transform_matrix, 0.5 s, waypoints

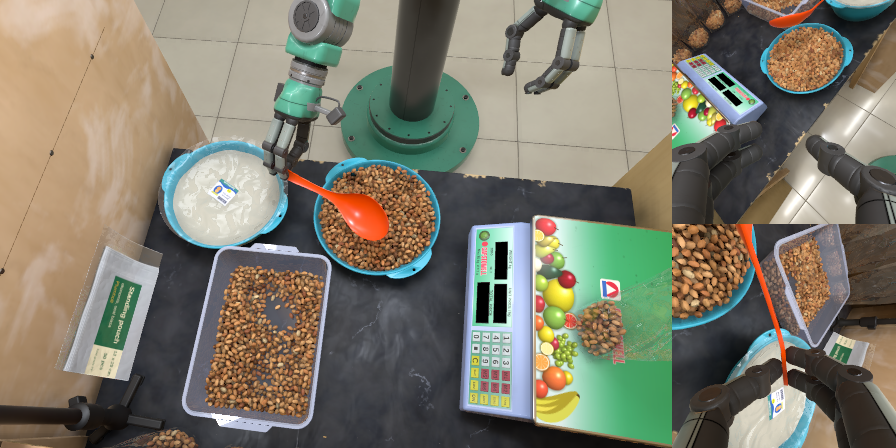R 740 -238 144, 71 -22 -66, 58 -34 74, 0, tips 0 -9 145, 12 8 146, -12 8 146. L 600 126 260, 50 -28 -82, -76 -60 -26, 39, tips 0 29 146, 12 -28 147, -12 -27 147. Camera 1116 -62 832, -38 -10 -92, -14 99 -4
right matrix: 0.385 0.584 0.715 0.740 0.916 -0.339 -0.216 -0.238 0.116 0.738 -0.665 0.144; gripper: 0.000; thumb: 0.000 -0.009 0.145; index: 0.012 0.008 0.146; middle: -0.012 0.008 0.146
left matrix: 0.419 -0.759 0.499 0.600 -0.751 -0.598 -0.279 0.126 0.510 -0.258 -0.821 0.260; gripper: 0.039; thumb: 0.000 0.029 0.146; index: 0.012 -0.028 0.147; middle: -0.012 -0.027 0.147

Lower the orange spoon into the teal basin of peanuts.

right matrix: 0.256 0.533 0.806 0.697 0.933 -0.354 -0.063 -0.200 0.251 0.769 -0.588 0.085; thumb: 0.000 -0.002 0.142; index: 0.012 0.002 0.144; middle: -0.012 0.002 0.143
left matrix: 0.419 -0.758 0.500 0.600 -0.751 -0.599 -0.279 0.126 0.511 -0.259 -0.820 0.260; thumb: 0.000 0.028 0.146
